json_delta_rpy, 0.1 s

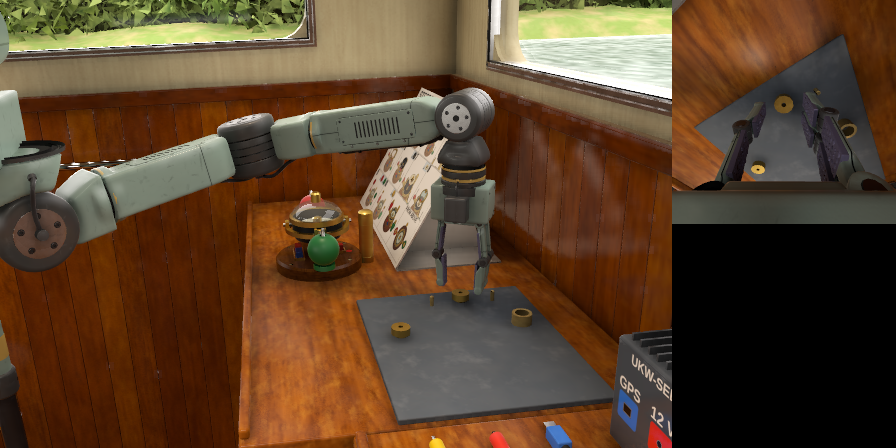R 835 -93 870, 0 0 -100, 78 -63 0, 47. Base. Camera 437 -937 1266, 22 92 -32, 97 -25 -4

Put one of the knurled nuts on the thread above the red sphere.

{"arm": {"position": {"x": -0.1, "y": -0.4, "z": -6.4}, "grip": 0.35}}
